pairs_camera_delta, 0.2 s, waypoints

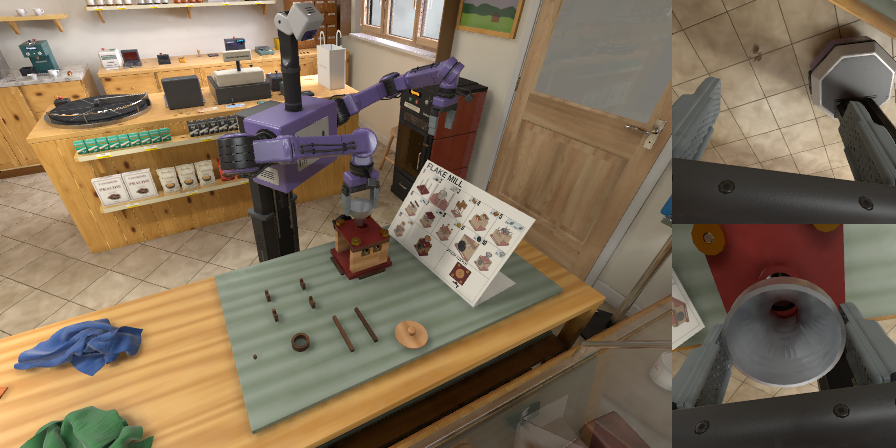R 75 -53 1070, 1 81 59, -91 26 -33, 83. L 407 -372 1337, 1 81 59, -77 38 -51, 94. Base. Camera 816, -1 -81 -59

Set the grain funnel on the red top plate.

R: position x=+1 y=+4 z=-1 rotation rx=-0.1 ry=-0.1 rz=+0.2 grip=-10 | L: position x=+0 y=+1 z=-1 | base forward=+0 left=+0 turn_left=+0.0
